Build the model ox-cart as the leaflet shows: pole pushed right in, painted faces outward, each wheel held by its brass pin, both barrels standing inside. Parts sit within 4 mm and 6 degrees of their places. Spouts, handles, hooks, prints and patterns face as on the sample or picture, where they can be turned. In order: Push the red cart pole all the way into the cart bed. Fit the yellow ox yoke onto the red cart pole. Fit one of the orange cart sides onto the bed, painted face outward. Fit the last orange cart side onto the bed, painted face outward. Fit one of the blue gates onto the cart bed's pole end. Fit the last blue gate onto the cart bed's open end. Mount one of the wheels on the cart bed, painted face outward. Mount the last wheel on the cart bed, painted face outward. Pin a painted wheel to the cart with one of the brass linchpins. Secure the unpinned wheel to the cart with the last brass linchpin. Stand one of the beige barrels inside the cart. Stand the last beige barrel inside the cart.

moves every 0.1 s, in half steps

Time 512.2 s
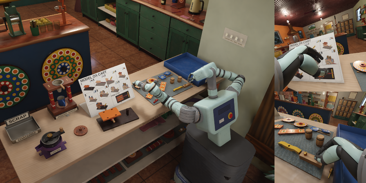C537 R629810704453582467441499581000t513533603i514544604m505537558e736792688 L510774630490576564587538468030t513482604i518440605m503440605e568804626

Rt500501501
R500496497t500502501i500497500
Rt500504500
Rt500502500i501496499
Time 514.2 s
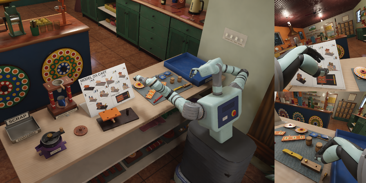C537 R629796703452581467441498581000t513533604i515542605m505537557e737774685 L511760629490575565586539468030t513482604i518440605m503440605e575787624

R499458502e494458495 L498458499e526450488
R498458499i500498499e494458495 L497458497e526450488
R500460497e494458495 L500460497e526450488
R501460496i500499500e494458495 L501462496e525452490
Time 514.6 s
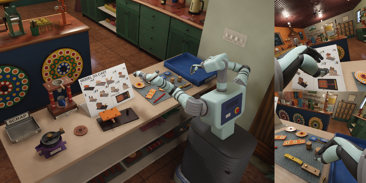C537 R629788703452581467441498581000t513532605i515541605m505537557e737763684 L511752629490575565586539468030t513482604i518440605m503440605e580776621

R500462497i500501500m500500501e494460495 L500464497e523454488
R498464499500500497500t500503499e491460495 L497464500e522452487
R500470500t500505498i500499499e491460495 L497470500e523454488
R498482499t500504498e494468495 L498484499498500499500e522466490
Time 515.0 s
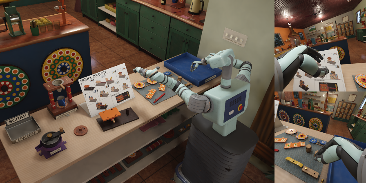C537 R629780703453582467441499581000t512532604i515541605m505537558e736754682 L511745630490575565586539468030t513482604i518440605m503440605e585765619

R500494500i500500499e494486498 L498496499e512486495
Re496498502
R498498499
R498494499500500500500m500500499
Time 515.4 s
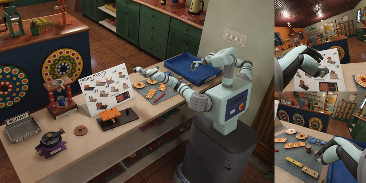C537 R629780704453582467441499581000t512532604i515540605m505537558e736752682 L511744630490576564587538468030t513482604i518440605m503440605e586763618

L501494496
L501494493
L495494490496498505500
L483492483485496514500
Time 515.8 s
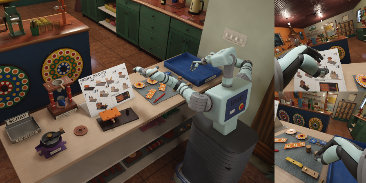C537 R629780704453582467441499581000t512532604i515540605m505537557e736752682 L510744630489576563586539468030t513482604i518440605m503440605e586763618

L468488470475494526500e476514488
Rt500504499 L455482457461490540500e464524480
L443474444445484553500e455530475
Ri501501500 L437462433428482562500e446536467
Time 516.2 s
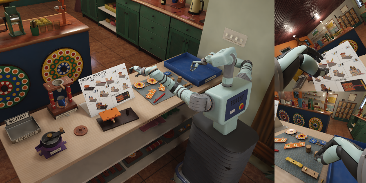C537 R629780704453582467441499581000t512532604i515540605m505537557e736752682 L499741620461585536576552460030t513482604i518440605m503440605e579767614

Ri501501500 L439444430413480571500e440542457
Rt500503499 L445426432396478579500e437550444
L460412445378476585500e435556431
L482402474362474588500e434558417
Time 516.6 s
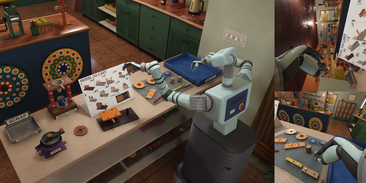C537 R629780704453582467441499581000t512532604i516541605m505537557e736751682 L487727606422558477556549434030t513482604i518440605m503440605e564777602

L507404514346470592500e436558403
R500496497 L532412549322458595500e439552390
L554428567310438593500e445536392
L565448569317420588500e453520404
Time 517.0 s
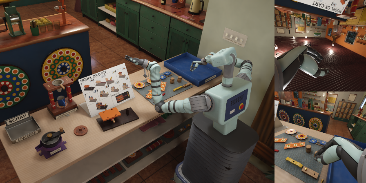C537 R629780704453582467441499581000t512532604i516540605m505537557e736751682 L493702613443429460571481433030t513482604i518440605m503440605e551787581

L568478568326404593500e458514398
L551534557335400604500e462518365
L516592521363426596500e476522335
Ri500501500 L492624488389462571500e491514329
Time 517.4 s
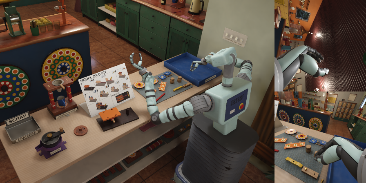C537 R629780704453582467441499581000t512532604i516540605m505537557e736751682 L505705628502411545600506507030t513482604i518440605m503440605e544791552

L488634477399484551500e503496339
L492642475402492540500e510478356
L495644472406494533500e513466374
Ri500501500 L496640465410496526500e513458395
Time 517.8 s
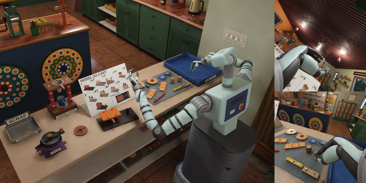C537 R629780703453582467441499581000t512532604i516540605m505537557e736752682 L503743624517481597587549494030t513482604i518440605m503440605e546788519

L495630459418498519500e512454415
L496614455427500514500e509454434
L496592455440500509500e507458451
Ri500501500 L500570460452500507500e506464465
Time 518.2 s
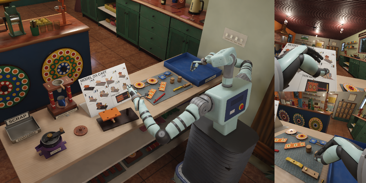C537 R629780703453582467441499581000t512532604i516540605m505537557e736752682 L501771615516537592581548467030t513482604i518440605m503440605e549778503

L500548469468498504500
L500524482482498503500
L501506493
hold
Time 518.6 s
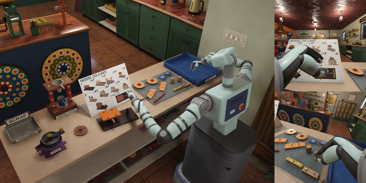C537 R629780703453582467441499581000t512532604i516540605m505537557e735751682 L501779610514552585581544460030t513482604i518440605m503440605e549775500

hold
Rt501504499
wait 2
L503494500
L504492498
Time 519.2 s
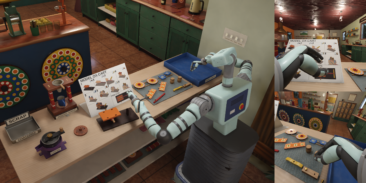C537 R629780703453582467441499581000t512532604i516541605m505537557e736751682 L501779610514552585581544460030t513482604i518440605m503440605e549775500

Ri500501500
hold
hold
Re499492502
Re497466503
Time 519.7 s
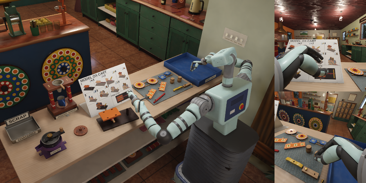C537 R629780703453582467441499581000t512532604i516541605m505537557e736751682 L501779610514552585581544460030t513482604i518440605m503440605e549775500

Re502446501
Rt500503499e497444500
R501496498e492448501
Ri500501500e489450501
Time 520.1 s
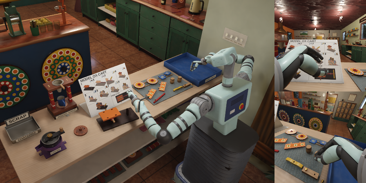C537 R629780703453582467441499581000t512532604i516541605m505537557e735738682 L501778610514552585581544460030t513482604i518440605m503440605e550775500

Re492454501
Ri500501500e488458498 Le497500503
Re486462498
Re487460497
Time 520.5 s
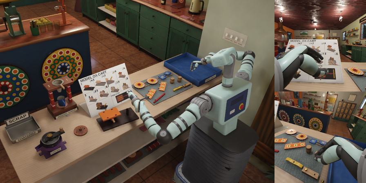C537 R628780704453582467441499581000t512532604i516541605m505537557e733729681 L501779610514552585581544460030t513482604i518440605m503440605e549775500

Re484460497
Ri500501500e484462497
Re480458496
hold
